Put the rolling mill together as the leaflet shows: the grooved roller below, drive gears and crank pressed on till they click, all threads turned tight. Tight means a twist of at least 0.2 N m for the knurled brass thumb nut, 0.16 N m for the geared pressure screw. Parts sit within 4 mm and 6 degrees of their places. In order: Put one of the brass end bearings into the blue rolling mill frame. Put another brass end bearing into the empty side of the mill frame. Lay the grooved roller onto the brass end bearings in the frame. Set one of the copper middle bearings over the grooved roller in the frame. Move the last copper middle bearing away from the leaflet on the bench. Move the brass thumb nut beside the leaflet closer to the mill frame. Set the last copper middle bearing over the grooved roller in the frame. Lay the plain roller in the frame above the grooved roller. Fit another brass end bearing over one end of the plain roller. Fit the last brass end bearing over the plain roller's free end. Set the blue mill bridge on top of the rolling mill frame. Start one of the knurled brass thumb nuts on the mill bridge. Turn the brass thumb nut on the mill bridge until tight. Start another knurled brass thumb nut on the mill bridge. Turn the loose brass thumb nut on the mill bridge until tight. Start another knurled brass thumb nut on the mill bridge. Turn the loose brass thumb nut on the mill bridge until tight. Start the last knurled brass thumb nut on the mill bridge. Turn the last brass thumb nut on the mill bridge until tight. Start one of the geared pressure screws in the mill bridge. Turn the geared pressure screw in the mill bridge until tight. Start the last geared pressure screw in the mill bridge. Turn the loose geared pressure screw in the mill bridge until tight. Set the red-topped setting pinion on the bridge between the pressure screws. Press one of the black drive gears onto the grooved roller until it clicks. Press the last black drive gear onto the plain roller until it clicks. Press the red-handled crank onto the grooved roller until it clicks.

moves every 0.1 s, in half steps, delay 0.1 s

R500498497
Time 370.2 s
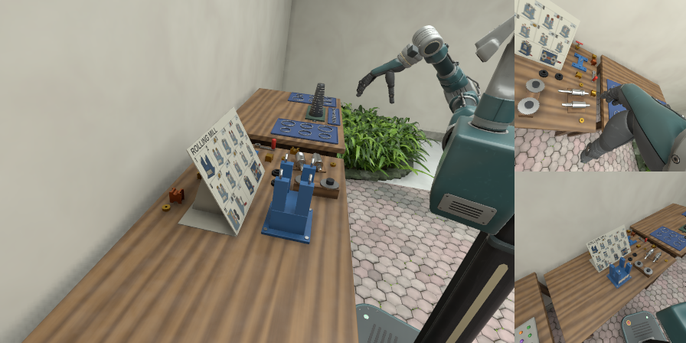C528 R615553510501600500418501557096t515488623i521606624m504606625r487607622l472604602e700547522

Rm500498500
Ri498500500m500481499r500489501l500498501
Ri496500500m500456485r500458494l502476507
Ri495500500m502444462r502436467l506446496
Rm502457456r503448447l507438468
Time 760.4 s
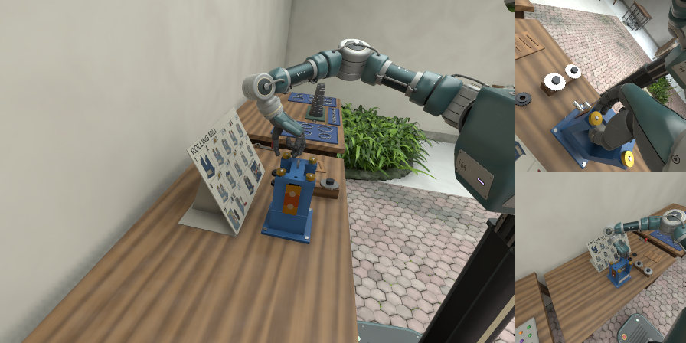C528 R533587449498600498595502530034t515522624i523571625m507572625r490540566l479539559e577519479

R502498499503386500500e504448480
R503498497501386502500
R505498496501386502500
R504500499503386500500
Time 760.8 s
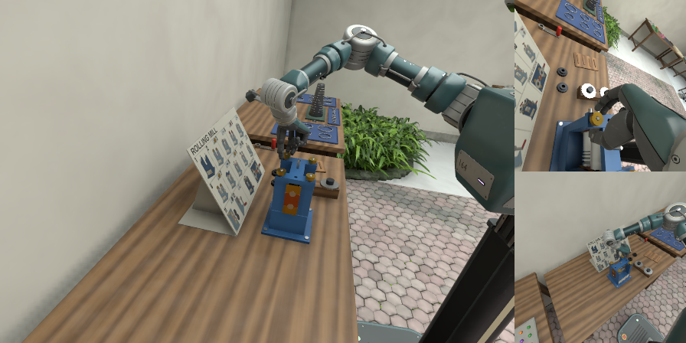C528 R533587449498600498553503585034t515522624i523571625m507572625r490540566l479540559e578511477

R504500499503386500500
R503500497502388499500
R503498497500388500500
R504500499501386502500
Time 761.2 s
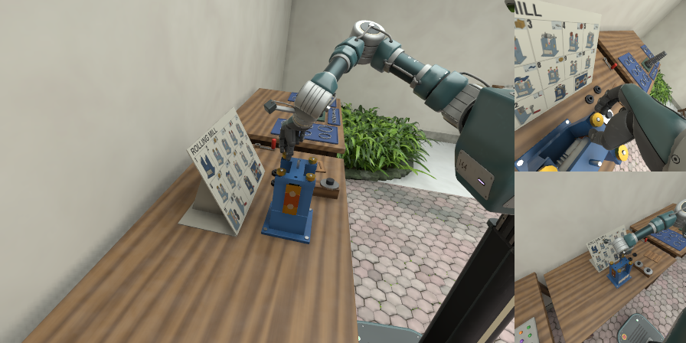C528 R533587449499600498475502597034t515522624i523571625m507572625r490540566l479540559e585508485

R504502499501386502500
R504502499500386500500e592546584
R503502500500388500500e598562582
R503504503500392500500
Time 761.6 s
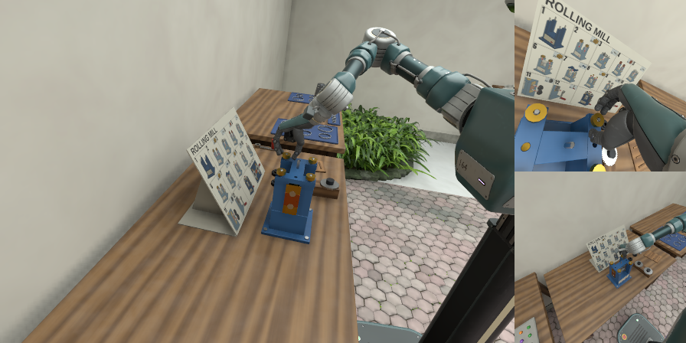C528 R534587449500600498413500549034t515522624i523571625m507572625r490540566l479540559e601512500

R501502502500398500500
R500502500500408500500
R500502500498418501500
R500502500498430501500
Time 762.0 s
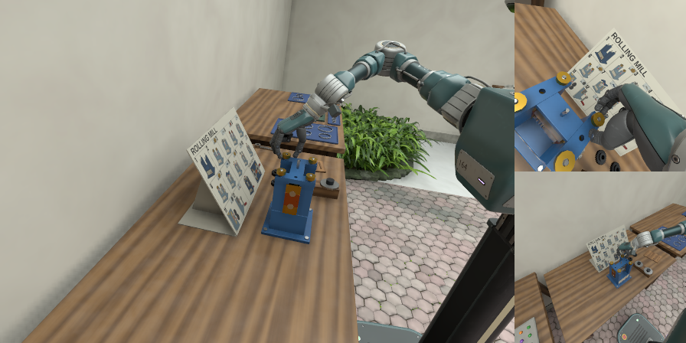C528 R534588449499600499402499482034t515522624i523571625m507572625r490540566l479540559e616520510

R500498500498458501500
R502498499500484500500
hold
R503500497500500500500
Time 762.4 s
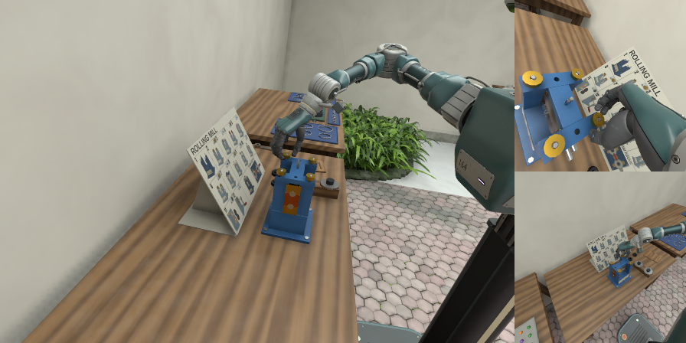C528 R534587450499600498409498458034t515522624i523571625m507572625r490540566l479540559e619522511

Rt500503500i500498500m500496500
Rt500509500i500492500m500491500
R500498497500502500500t500503500i500497501m500497500
R500498497500506500500t501512497i500495499m499495498r500500499l500500499
R500498497500512500500t502524492i499490497m499489495r500500497l500500498e498512501
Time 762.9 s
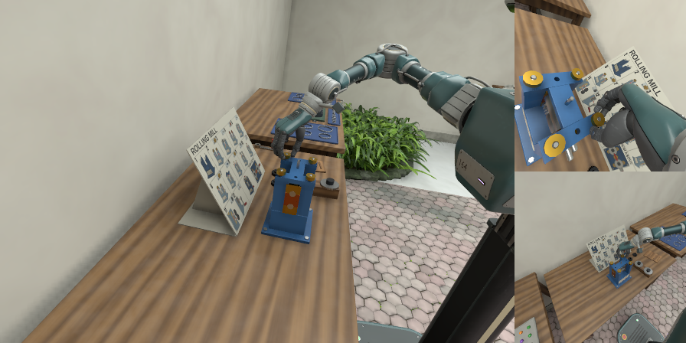C528 R534588450499600498409498458023t515528624i524566625m507566626r490540566l479540559e619522511

R503498497500526500500t504537484i498482494m499482492l501500497
R502498496500546500500t504531487i498486495m499485494r500500497
R500498494501570502500t505531486i497484495m499485494r500500497l501501498e478514496
R500496494501588502500t506535483i497482493m499483492l500500498e457520487
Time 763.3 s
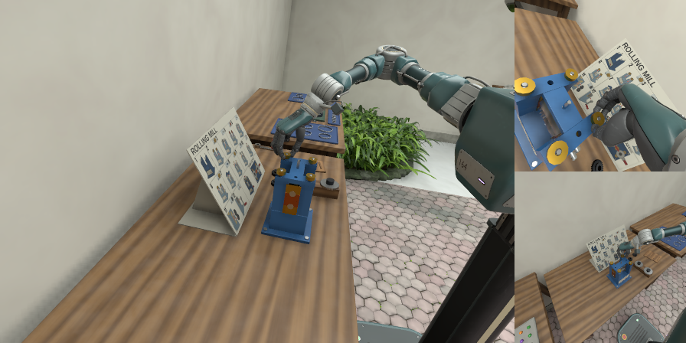C528 R534588450499600498403499475017t514532623i524564625m506564624r491540563l479540557e618523511

R500496494500602500500t506536482m500482492r500500497l500500498
R498496494500610500500i498481493r500500497l500500498
R498494494500614500500l500501498e403478444
R498494494500614500500e403470431
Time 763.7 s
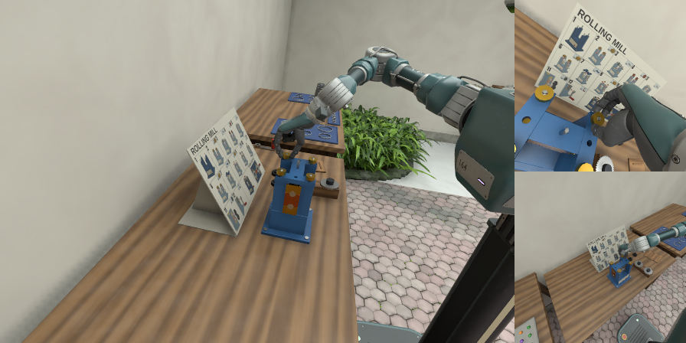C528 R534588450499600498409500541017t514532623i524564625m506564624r491540559l479540554e606525506

R498494494500614500500t506535483i497483494m499483492r499501498l500501498
R498494494502614499500t507534484e421476428
R499494496502614499500t507532485i497484494m499484492e432460422
R499492496502614499500i497484494r500502499l500501499
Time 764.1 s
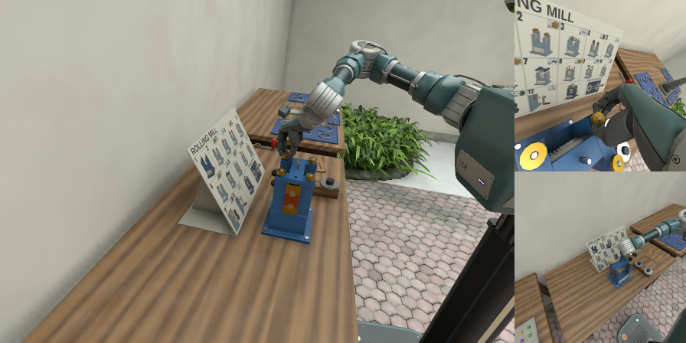C528 R534588449499600497466502594017t513532623i524564625m506564625r490541557l478541552e588520493

R499492496500614500500t507531486m499484493
R499492496499614498500
R499492496499614498500
R500494497499614498500
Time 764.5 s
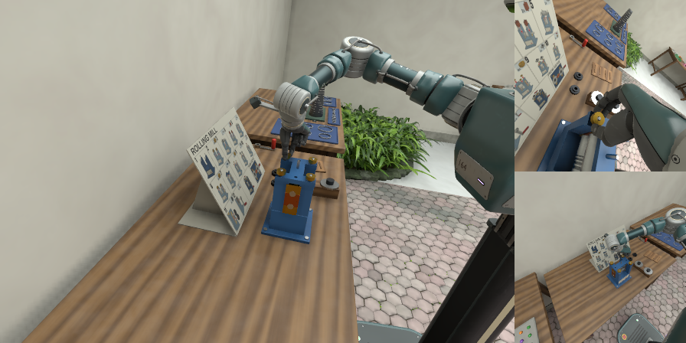C528 R533588450499600498543502590017t514532623i523565625m505564625r490542556l478542551e579519482

R500494497497612500500
R500494497497612500500
R502494499497614500500t504531485i498481493r500501500e510516518
R502494499500614500500
